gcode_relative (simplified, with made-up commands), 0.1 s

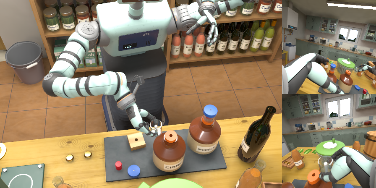R 688 -79 229, 27 73 -63, 94 -35 0, 22, tips 13 15 104, 12 62 105, 5 37 53. L 418 165 344, 47 -74 -49, -88 -46 -15, 81, tips 13 10 103, 18 -89 104, 3 -89 105. Base. Camera 1214 -262 1085, -61 16 -77, 26 97 -1

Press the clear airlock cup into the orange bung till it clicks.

T1 G91 G1 X0.0 Y0.0 Z0.0 A0.0 B0.0 C0.0 S6.8
